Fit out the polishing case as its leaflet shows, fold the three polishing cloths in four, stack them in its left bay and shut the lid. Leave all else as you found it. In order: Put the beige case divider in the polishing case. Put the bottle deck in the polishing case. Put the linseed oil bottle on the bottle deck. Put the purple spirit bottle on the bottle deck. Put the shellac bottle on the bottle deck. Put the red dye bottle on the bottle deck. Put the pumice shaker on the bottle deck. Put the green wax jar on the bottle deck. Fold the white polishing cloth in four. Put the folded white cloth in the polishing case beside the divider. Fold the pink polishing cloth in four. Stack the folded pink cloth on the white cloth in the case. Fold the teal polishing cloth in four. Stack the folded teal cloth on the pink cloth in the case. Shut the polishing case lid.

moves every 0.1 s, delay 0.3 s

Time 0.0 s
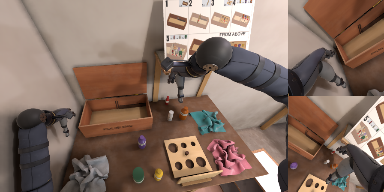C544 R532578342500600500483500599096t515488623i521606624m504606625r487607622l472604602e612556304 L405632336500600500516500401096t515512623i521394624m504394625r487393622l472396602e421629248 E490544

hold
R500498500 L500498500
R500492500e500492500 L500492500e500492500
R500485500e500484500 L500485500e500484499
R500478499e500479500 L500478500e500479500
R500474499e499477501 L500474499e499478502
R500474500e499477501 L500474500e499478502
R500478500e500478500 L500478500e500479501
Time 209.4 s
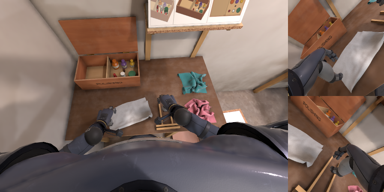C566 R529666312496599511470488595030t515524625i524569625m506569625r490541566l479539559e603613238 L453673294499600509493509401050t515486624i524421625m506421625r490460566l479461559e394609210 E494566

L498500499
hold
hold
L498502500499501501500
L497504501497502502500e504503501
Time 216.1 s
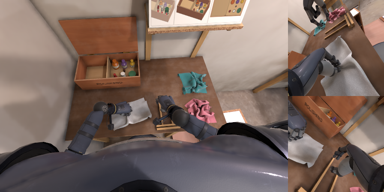C566 R525669310495599511468488594030t515524625i524569625m506569625r490541566l479539559e602614237 L473691304502600501407502464000t515464626i525450626m507449627r490460566l479461559e423626226 E494566

Lt507453470i491522488m496524483r500500497l501500497
Lm495524484r500500497
Lm496524484r500500497l501500498
Lt508454471i492521488r500500497l500500498
Lm496525484r500500497l500500498
Lt508453471l500500498
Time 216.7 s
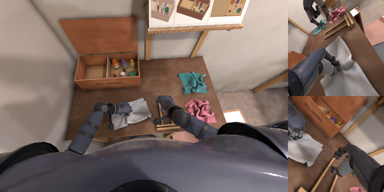C566 R525669310495599512468487594030t515524625i524569625m506569625r490541566l479539559e602614237 L473691304502600501407502464000t514461624i524453625m507450626r490460562l479461556e423626226 E494566

L499499500r500499497l500499498
L499495500500500500500l500499498
L499490500
L500486501r499499499l500499499e500500498
L500484501e501500498
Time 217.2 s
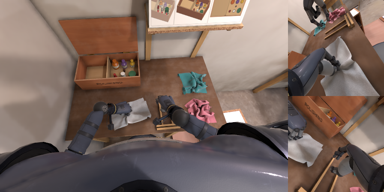C566 R525669310495599511468488594030t515524625i524569625m506569625r490541566l479539559e602614237 L473690304502600501407502464000t513460625i524453625m507450626r490460558l479460553e423626225 E494566

L500484501r500498499l500499499
L500485500
L500485501
L500487501
L500489501
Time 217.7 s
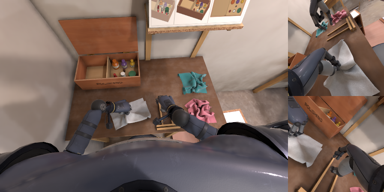C566 R525669310495599511468488594030t515524625i524569625m506569625r490541566l479539559e602614237 L472683305502600501407503464000t513460625i524453625m507450626r490458556l478459551e422626225 E494566

L500492500
L500494500
hold
hold
hold
